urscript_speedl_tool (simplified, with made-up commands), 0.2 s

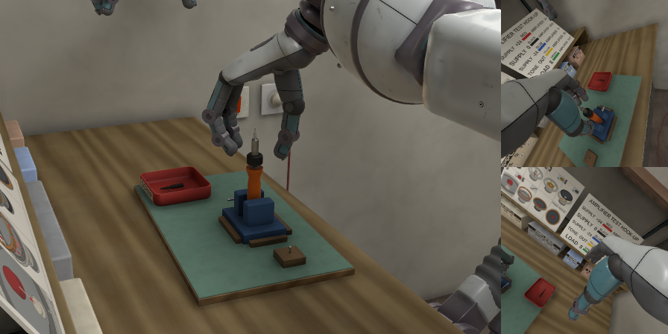R -159 136 1039, 0 100 0, -84 0 -54, 119, tips 21 -14 152, 30 130 154, 6 130 155. L 15 304 857, 0 100 1, 94 0 -35, 50, tips 21 -24 153, 33 -95 155, 9 -94 154. Camera 451, 1 37 93, 100 -2 0

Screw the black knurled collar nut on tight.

right: speedl(in_tool([0.000, 0.000, 0.000, 0.00, 0.00, 0.00]), a=5)
right: rq_move(0)
right: set_thumb([0.000, 0.000, 0.000])
right: set_index([0.000, 0.000, 0.000])
right: set_middle([0.000, 0.000, 0.000])
left: speedl(in_tool([0.004, -0.001, 0.024, 0.00, 0.02, -0.58]), a=5)
left: rq_move(166)
left: set_thumb([0.000, 0.004, 0.000])
left: set_index([0.000, 0.009, 0.000])
left: set_middle([0.000, 0.006, 0.000])
